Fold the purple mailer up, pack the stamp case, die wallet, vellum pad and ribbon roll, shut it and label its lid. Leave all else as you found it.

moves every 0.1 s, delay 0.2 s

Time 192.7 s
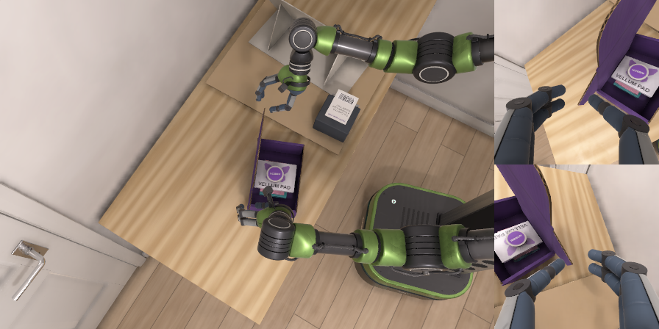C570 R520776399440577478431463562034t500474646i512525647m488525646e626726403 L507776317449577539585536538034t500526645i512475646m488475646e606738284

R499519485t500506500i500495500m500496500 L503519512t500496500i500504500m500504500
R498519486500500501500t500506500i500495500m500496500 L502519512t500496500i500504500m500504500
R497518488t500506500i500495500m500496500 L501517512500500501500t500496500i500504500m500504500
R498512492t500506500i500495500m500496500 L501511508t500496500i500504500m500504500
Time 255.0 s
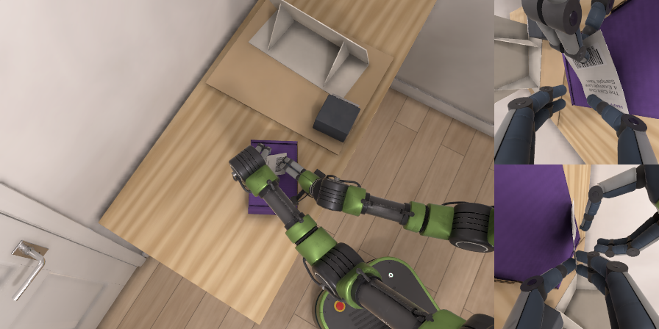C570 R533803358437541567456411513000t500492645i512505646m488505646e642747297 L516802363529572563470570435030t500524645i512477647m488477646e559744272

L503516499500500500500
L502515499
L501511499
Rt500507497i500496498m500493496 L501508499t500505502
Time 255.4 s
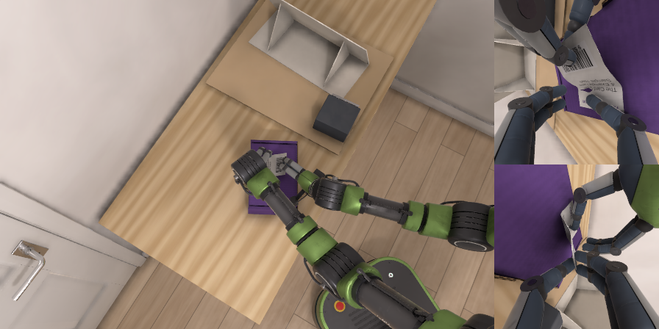C570 R533803358438542566454412513000t500491645i512504646m488505646e641747298 L517808363529572563470570435027t500521645i512477647m488477646e559744272

Lt500509503
Lt500512503
Lt500514504
Lt500516504
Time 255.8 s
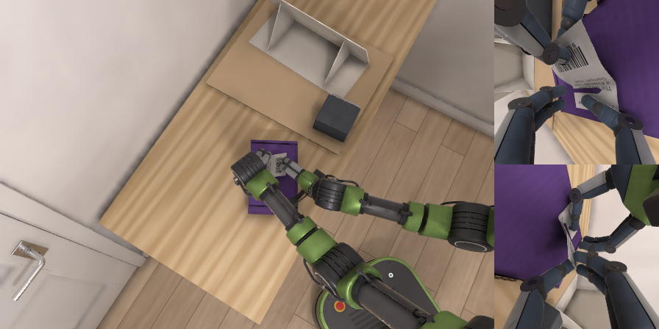C570 R533803358438542567454412513000t500491646i512503645m488505646e641746298 L516810362529572563470569435022t500516643i512477647m488477646e559744272

Ri500498499 Lt500517505
Lt500519505
Rt500504498i500499499m500496498 Lt500520505
Rt500499500i500499500m500499500 Lt500521504
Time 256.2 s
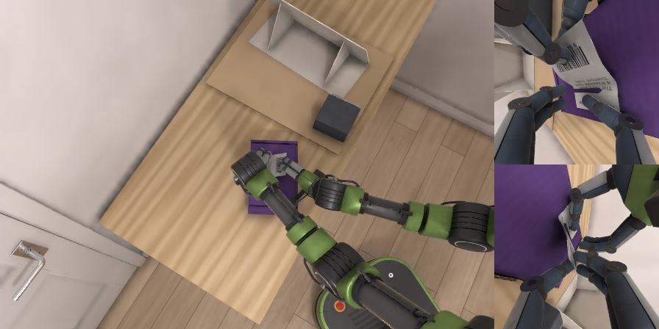C570 R533803358438542567454412513000t500491646i512503645m488506646e641746298 L516809363529572563469569435023t500517643i512477647m488477646e559744272

Rt500498500i500501500m500501500 Lt500522504
Rt500497500i500503500m500503500 Lt500523504
Rt500497500i500505500m500504500 Lt500524504
Rt500495500i500508501m500506500 Lt500524504
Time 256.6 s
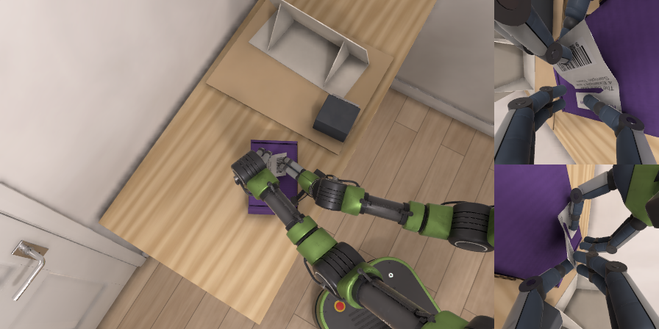C570 R534802358438542567455412513000t500489646i512504645m488506646e641746298 L517809363529572563469569435025t500519644i512477647m488477646e559744272

Rt500495500i500507501m500505500 Lt500525504
Rt500496500i500505501m500504500 Lt500526504
Rt500497500 Lt500527504
Ri500502500 Lt500527504
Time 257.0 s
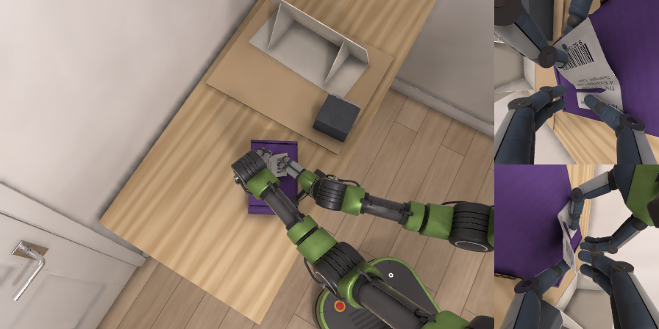C570 R534802358438542567455412513011t500484646i512511646m488512646e641746298 L517809363529572563469569435026t500520644i512477647m488477646e559744272

Lt500528504
hold
R503500500t500501500 Lt500529503
R507500500 Lt500529503
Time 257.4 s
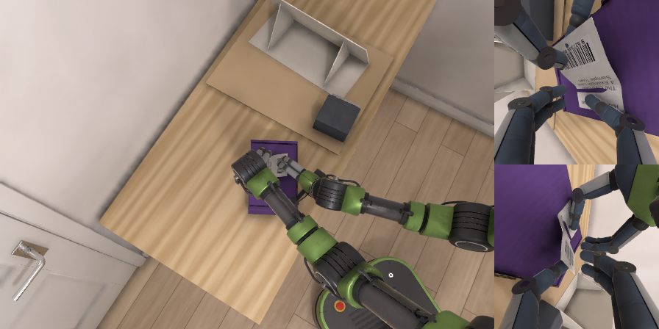C570 R534802358438542567455412513015t500482646i512514646m488514646e641746298 L517808363529572563469570435027t500521645i512477647m488477646e558744272

R511500500t500502499 Lt500530503
R514500500t500503499
R517499500t500505498 Lt500531503
R522498499t500507498 Lt500532503
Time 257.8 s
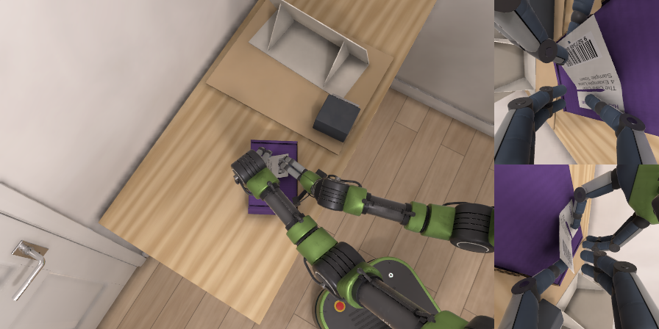C570 R535803358438542566455412513017t500480647i512514646m488514646e642747297 L517808363529572563470570435027t500521645i512477647m488477646e559744272

R526497498
R527496498t500507497 Lt500532502
R532493498 Lt500533502
R540488497t500505498
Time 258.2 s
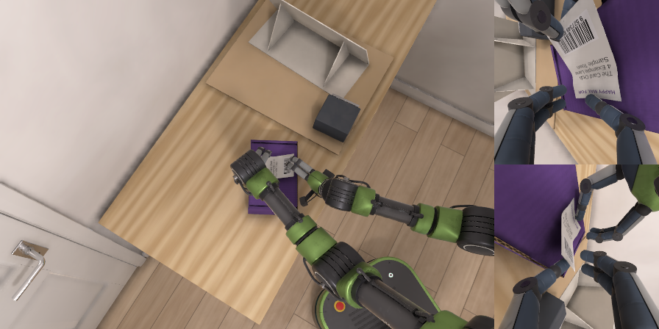C570 R541803358438542566455412513014t500482646i512514646m488514646e648751296 L516808363529572563469570435028t500522645i512477647m488477646e558744272

R549481498t500502499
R557474497t500500501
R550475497t500499501
R532484498t500498501
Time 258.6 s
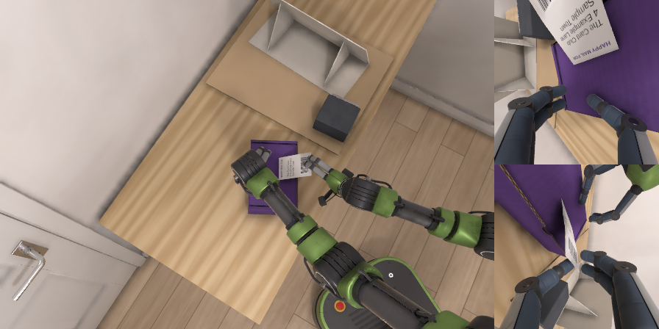C570 R556798357438542566454412513008t500488644i512514646m488514646e660756293 L516808364529572564469570435030t500524645i512477647m488477646e558744272

R513493500500501500500t500498501
Rt500498501
Rt500498501
Rt500498500
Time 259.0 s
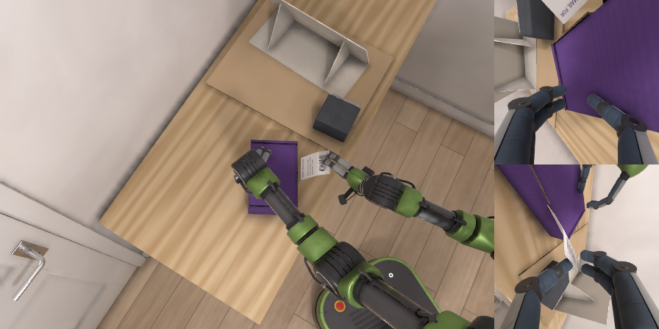C570 R566792357438542566455412513010t500486645i512514646m488514646e672760289 L516808364528572564469570435030t500524645i512477647m488477646e558744273

Rt500498500
hold
R499500499 Lt500530502
hold
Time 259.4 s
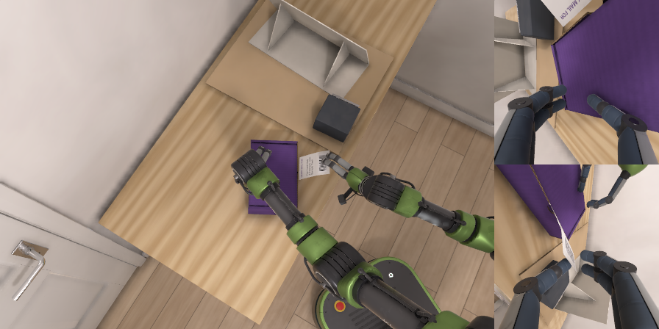C570 R566793357439542567455412514013t500484645i512514646m488514646e672760289 L516808364528572564469570435030t500524645i512477647m488477646e558744273

R498500499
hold
hold
hold
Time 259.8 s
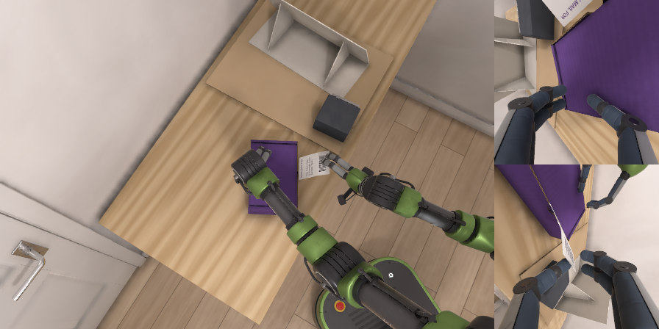C570 R566793356439542567455412514013t500483645i512514646m488514646e672760289 L516808364528572564469570435030t500524645i512477647m488477646e558744273

R504496499500499506500 L503506497
R506491499500499513500 L503500497t500529502
R502490499500498516500t500501500 L502493497t500529502
R492491500500499515500 L501486496
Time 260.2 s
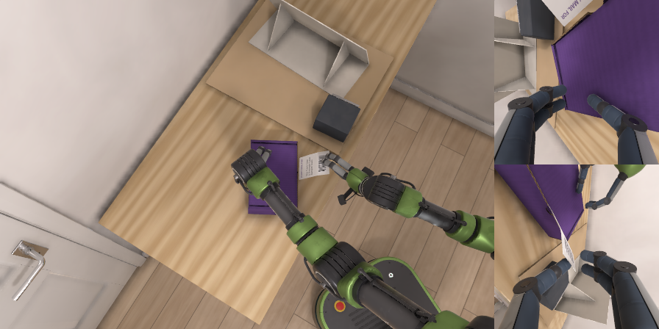C570 R566792356437540566457411514013t500483645i512514646m488514646e672760289 L516807364529572564469570435032t500526646i512477647m488477646e558744273

R479496500500499512500 L498479495t500522500
R469500500500500508500 L496473496t500514500
R463502500501500506500 L494468498t500502500
R463503500501500505500 L495468500t500481499
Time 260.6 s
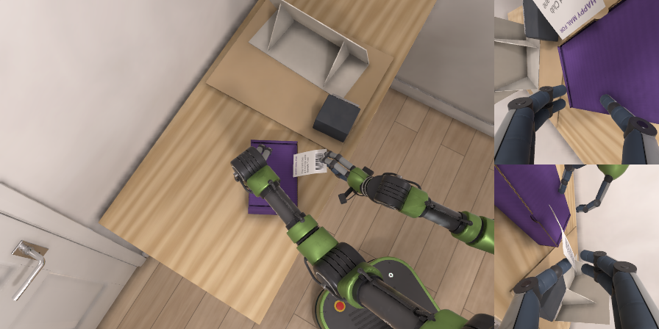C570 R563789357430529566473405513012t500484645i512514646m488514646e677761288 L516802363529572563469569435054t500548648i512477647m488477646e559744272

R466504500500499504500 L497477500t500476498
R468504500500499503500 L500487500t500480497
R470504500500500502500 Lt500490498
R470504500
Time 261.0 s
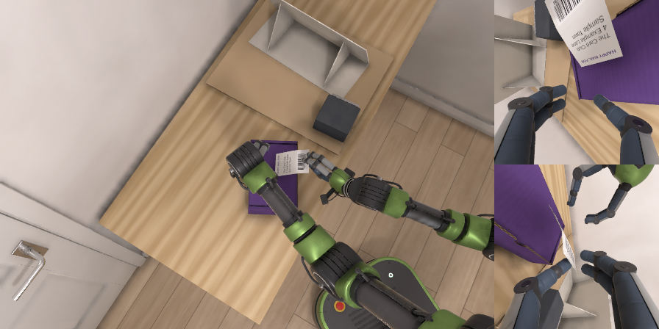C570 R549791357429525566478403513012t500484645i512514646m488514646e668759291 L514793363529572563470569435037t500531647i512477647m488477646e558744272

R470504500500500501500
R472504500
R481502500
Rt500499500
